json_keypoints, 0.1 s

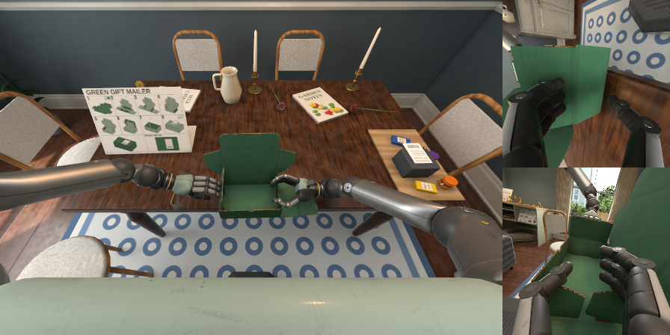R 466 -90 850, -5 100 0, 97 5 26, 41, tips 0 -30 145, 23 28 146, 0 28 147, -23 27 146. L 464 155 837, 1 -82 -57, -1 57 -82, 65, tips 0 42 145, 23 -41 147, 0 -40 147, -23 -40 147. Base. Head 0 55. Camera 125 1 1498, 57 0 -82, 0 -100 0
{"right": {"points": [471.8, -210.1, 850.7, 437.0, -91.6, 842.3, 495.7, -88.8, 858.0], "thumb": [0.0, -30.1, 145.0], "index": [23.0, 28.0, 146.3], "middle": [0.0, 28.5, 146.8], "ring": [-23.0, 27.3, 146.1]}, "left": {"points": [462.8, 253.6, 905.5, 464.0, 179.8, 801.8, 464.5, 131.0, 871.3], "thumb": [0.0, 42.4, 145.1], "index": [23.0, -40.9, 146.9], "middle": [0.0, -40.2, 146.8], "ring": [-23.0, -39.6, 146.7]}, "base": [0.0, 0.0, 0.000], "head": [0.001, 0.960]}

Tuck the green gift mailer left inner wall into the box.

{"right": {"points": [468.8, -210.7, 839.7, 432.2, -92.1, 831.7, 495.3, -89.5, 849.0], "thumb": [0.0, -35.7, 145.4], "index": [23.0, 27.7, 146.3], "middle": [0.0, 28.2, 146.8], "ring": [-23.0, 28.1, 147.0]}, "left": {"points": [463.3, 253.6, 905.1, 464.4, 180.1, 800.9, 464.8, 130.6, 871.5], "thumb": [0.0, 42.8, 145.1], "index": [23.0, -41.3, 147.2], "middle": [0.0, -41.4, 147.0], "ring": [-23.0, -41.5, 146.9]}, "base": [0.1, -0.2, 0.000], "head": [0.002, 0.959]}
